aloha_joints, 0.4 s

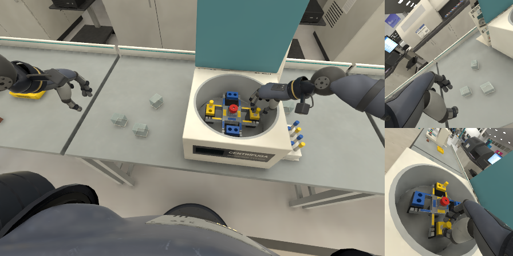R joints 85 51 -101 98 103 -39 -29, 540 -150 178, 2 4 -100, 40 92 4, 12, tips 15 34 124, 24 59 125, 6 61 125, -11 43 56, -22 41 51. L joints 118 109 -111 135 65 -70 38, 380 420 279, 0 0 -100, -99 -15 0, 44, tips 15 -17 124, 24 -76 126, 7 -76 125, -10 -40 66, -21 -39 59. Torso joints 748. Base. Camera 118 14 665, 51 11 -85, 21 -98 0
[2.064, 1.902, -1.945, 2.362, 1.135, -1.226, 0.670, 0.45, 0.015, -0.017, 0.124, 0.024, -0.076, 0.126, 0.007, -0.076, 0.125, -0.010, -0.040, 0.066, -0.021, -0.039, 0.059, 1.484, 0.888, -1.759, 1.708, 1.800, -0.688, -0.508, 0.12, 0.015, 0.034, 0.124, 0.024, 0.059, 0.125, 0.006, 0.061, 0.125, -0.011, 0.043, 0.056, -0.022, 0.041, 0.051, 0.748, 0.000, 0.000, 0.000]

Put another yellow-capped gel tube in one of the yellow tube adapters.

[2.063, 1.902, -1.947, 2.362, 1.133, -1.224, 0.671, 0.45, 0.015, -0.017, 0.124, 0.024, -0.076, 0.126, 0.007, -0.075, 0.125, -0.010, -0.040, 0.066, -0.021, -0.039, 0.059, 1.598, 0.937, -1.816, 1.812, 1.668, -0.671, -0.214, 0.30, 0.015, 0.025, 0.125, 0.024, 0.068, 0.125, 0.006, 0.069, 0.125, -0.010, 0.040, 0.062, -0.021, 0.039, 0.056, 0.749, 0.000, 0.000, 0.000]
